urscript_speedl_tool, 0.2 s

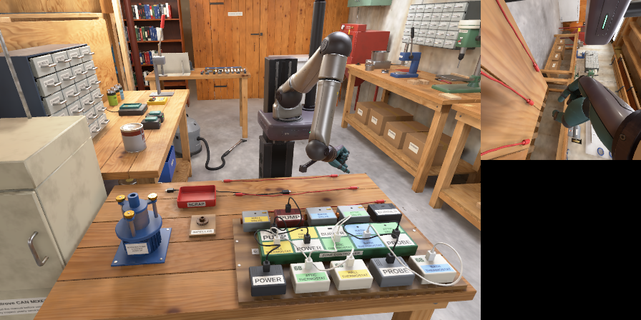R 422 556 1017, 76 65 -1, 10 -11 99, 11, tips 15 29 124, 15 65 125, 6 44 74, -10 40 66, -21 39 60. Base. Camera 670, -1 45 89, 100 1 0

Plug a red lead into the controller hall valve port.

speedl(in_tool([0.015, 0.031, 0.151, -0.30, -0.03, -0.62]), a=5)
rq_move(225)
set_thumb([0.000, 0.000, 0.000])
set_index([0.000, 0.000, 0.000])
set_middle([0.000, 0.000, 0.000])
set_ring([0.000, 0.000, 0.000])
set_little([0.000, 0.000, 0.000])
set_base([0.000, 0.000, 0.00])
